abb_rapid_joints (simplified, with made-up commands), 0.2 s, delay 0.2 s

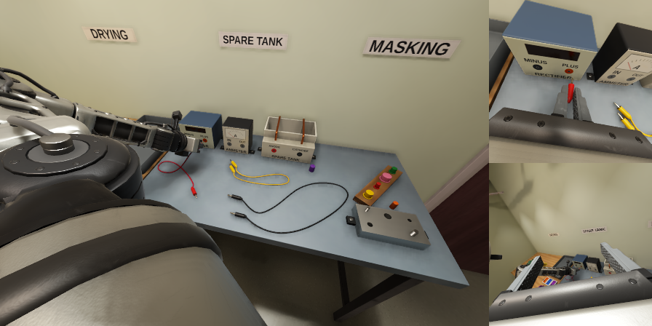R joints 94 17 -40 123 -110 61 50, 291 100 578, 27 96 -7, 95 -27 -14, 110. L joints 76 108 -117 102 3 -18 -82, 332 630 63, 67 38 -64, 49 -87 0, 11. Torso joints 438. Base. Head 50 42. Camera 94 64 498, 48 57 -67, 77 -64 0
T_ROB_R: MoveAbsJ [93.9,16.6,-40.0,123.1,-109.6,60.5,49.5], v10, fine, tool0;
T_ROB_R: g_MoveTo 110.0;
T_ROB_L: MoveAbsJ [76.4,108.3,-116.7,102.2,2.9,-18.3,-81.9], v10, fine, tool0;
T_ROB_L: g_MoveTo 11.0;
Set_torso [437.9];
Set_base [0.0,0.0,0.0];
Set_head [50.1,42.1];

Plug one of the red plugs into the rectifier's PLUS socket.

T_ROB_L: MoveAbsJ [78.1,104.9,-119.0,102.3,4.0,-27.1,-77.5], v80, fine, tool0;
T_ROB_L: g_MoveTo 0.0;
Set_base [-0.1,0.0,0.0];
Set_head [50.0,42.0];
